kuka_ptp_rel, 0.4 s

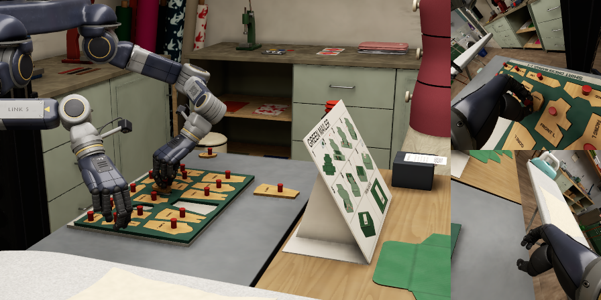R joints 81 78 -97 111 42 -71 67, 462 -379 112, 0 0 -100, 87 -50 0, 30, tips 15 24 124, 24 69 125, 6 69 125, -10 40 66, -22 39 60. L joints 28 66 -92 80 107 -80 -73, 373 25 49, -16 5 -99, 55 84 -5, 7, tips 15 -33 125, 24 -55 126, 6 -55 126, -10 -41 63, -21 -39 57. Torso joints 548. Base. Camera 1099 -1389 612, -35 89 -29, 93 36 -1

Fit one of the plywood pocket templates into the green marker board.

R: GRIP(30.4)
L: PTP_REL {A1 -0.20, A2 -0.52, A3 -0.06, A4 -0.48, A5 -0.85, A6 0.63, A7 -0.79}
L: GRIP(0.0)
